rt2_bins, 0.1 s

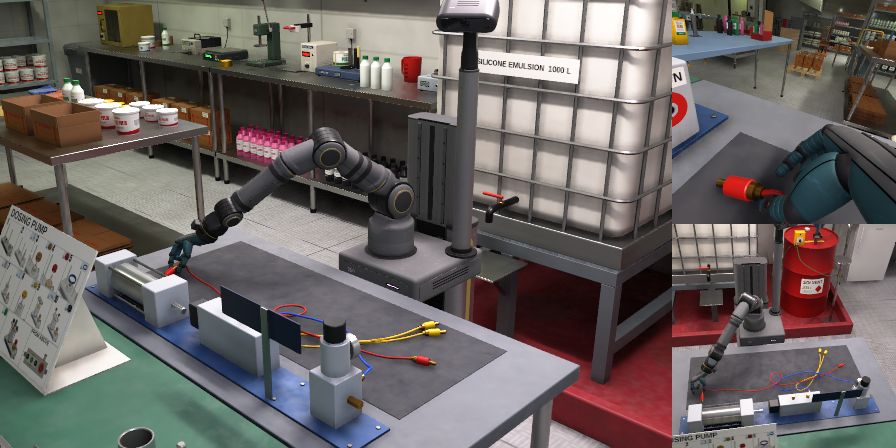R 566 -329 898, 56 3 -83, 0 -100 -3, 14, tips 13 21 104, 13 58 105, 5 37 62. Base. Camera 1543 1315 1696, -65 -68 -34, -72 70 -2

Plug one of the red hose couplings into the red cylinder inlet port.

0 130 132 128 128 133 128 211 128 128 128 128 128 128 128 128 128 128 128 128
